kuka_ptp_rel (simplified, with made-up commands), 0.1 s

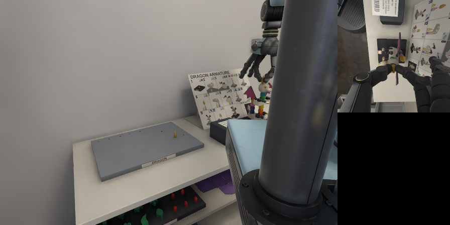R joints 7 24 10 106 -4 48 -32, 695 11 256, 4 2 -100, 80 60 4, 5, tips 0 -15 175, 30 99 175, 0 13 177, -30 99 175. Torso joints 516. Camera -233 291 409, 93 17 -34, 17 -98 -4

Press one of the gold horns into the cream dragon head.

PTP_REL {A1 -0.01, A2 0.04, A3 -0.01, A4 0.06, A5 -0.01, A6 -0.11, A7 0.02}
GRIP(0.0)
